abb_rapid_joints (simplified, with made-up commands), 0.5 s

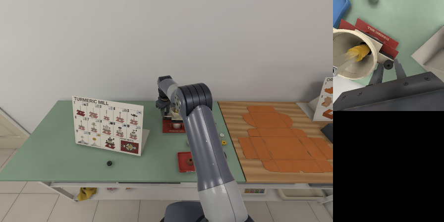R joints -22 64 45 0 70 149, 639 235 131, 1 0 -100, -79 61 0, 32. Torso joints 573. Base. Camera 22 163 781, 70 7 -71, 11 -99 0
MoveAbsJ [-22.0,64.2,45.1,0.1,70.3,149.4], v10, fine, tool0;
g_MoveTo 32.0;
Set_torso [573.2];
Set_base [0.0,0.0,0.0];

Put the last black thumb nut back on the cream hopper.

MoveAbsJ [-22.0,63.2,44.8,0.0,71.5,149.4], v10, fine, tool0;
g_MoveTo 29.7;
Set_base [0.0,0.1,0.0];
